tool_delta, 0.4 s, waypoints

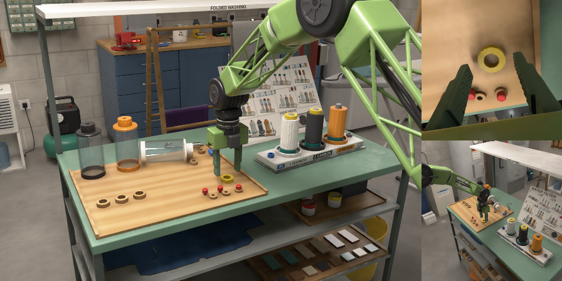R 47 554 1120, 0 100 0, 90 0 44, 56. Base. Camera 592, 0 38 93, 100 0 0

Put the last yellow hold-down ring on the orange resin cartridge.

R500501525500499500500 B500500500
